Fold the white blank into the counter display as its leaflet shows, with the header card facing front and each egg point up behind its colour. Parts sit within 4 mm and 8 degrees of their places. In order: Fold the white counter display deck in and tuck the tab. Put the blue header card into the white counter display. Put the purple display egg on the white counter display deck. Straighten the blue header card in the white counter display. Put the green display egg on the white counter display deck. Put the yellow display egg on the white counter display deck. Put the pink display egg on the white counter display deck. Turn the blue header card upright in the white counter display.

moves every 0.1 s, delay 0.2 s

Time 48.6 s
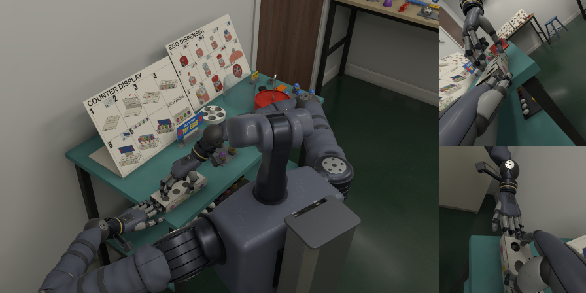C538 R474760512499600492404497473066t515536623i523618619m502616623r491534565l480534560e572700547 L444786489521594526441534427030t555396574i527357596m505346601r483355597l460377585e406730385

R498500501501502499500t500500501m502498501 Li499511511
R499497500503507499500t500499501
R500495497506511499500
R502494492508514498500 Li499510510
R503495488509516498500
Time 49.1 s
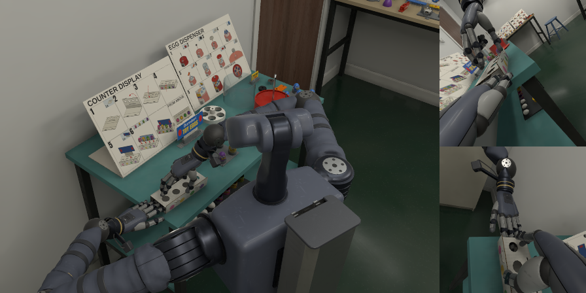C538 R475759511500600495402499480065t515536624i523618619m504614624r491534565l480534560e572698547 L444786489521594526441534427030t555396574i527357597m505346601r483355597l460377585e406730385

R503496487509517498500
R503498487508517498500
R503500487508516498500
R503502487508516498500 Lm499528522
R503504488508515499500
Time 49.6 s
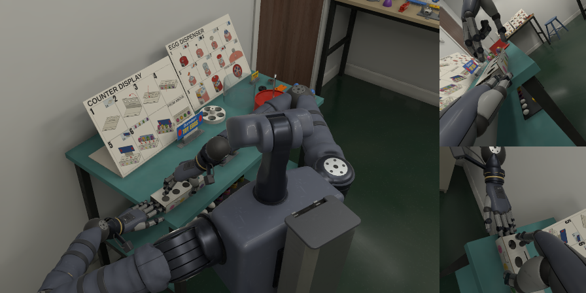C538 R478756505503599511401502510065t515535624i523618619m504614624r491534565l480534560e565692546 L444786489521594526441534427030t555396574i527357597m505346601r483355597l460377585e406730385

R502505490508514499500
R500505494507513498500e469495490
R499505497506511498500 Li499510511
R498503500504506499500
hold
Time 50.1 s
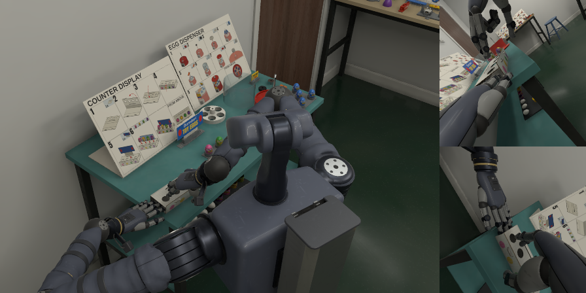C538 R480757500510597523407500537065t515535624i523618619m504614624r491534565l480534560e549691542 L444786489521594526441534427030t555396574i527356597m504346601r482355597l460377585e406730385

Li499510510
hold
R498504501 Li499509509
R499510501499500499500 Lr500510509
R499515501
